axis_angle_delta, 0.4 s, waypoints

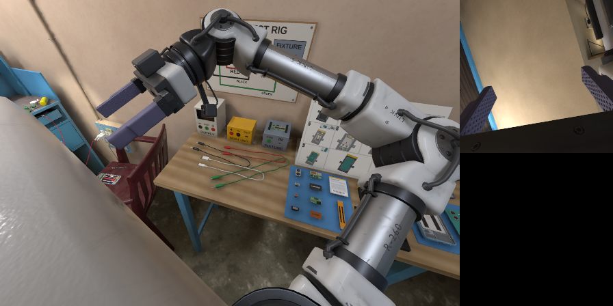R 313 326 403, -90 22 -37, -28 -96 10, 110. Base. Camera 236 50 549, 59 44 -68, 60 -80 0

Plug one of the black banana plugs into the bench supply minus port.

position: 7.2 9.3 4.9; rotation: -0.26 0.85 -0.46 51.0
